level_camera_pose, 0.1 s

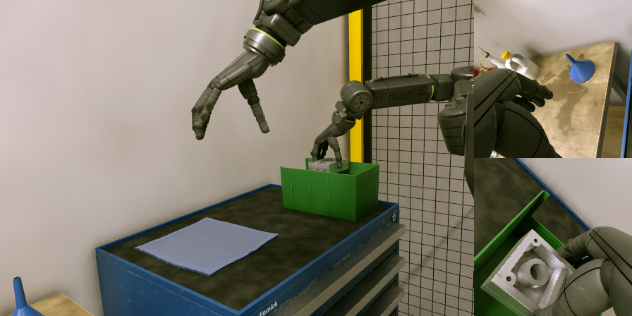R 243 240 1099, 7 99 -7, -73 10 67, 59, tips 13 7 106, 18 79 107, 4 79 106, -10 79 103, -23 80 90. L -11 70 612, 0 100 0, 100 0 5, 81, tips 13 10 103, 18 -89 104, 3 -90 105, -11 -90 102, -24 -88 86. Camera 371, -1 19 98, 100 6 0
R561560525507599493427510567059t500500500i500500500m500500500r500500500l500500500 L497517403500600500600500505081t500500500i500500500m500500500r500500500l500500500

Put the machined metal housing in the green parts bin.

R561573525507599493427510567044t501531496i500481501m500492500r500496500
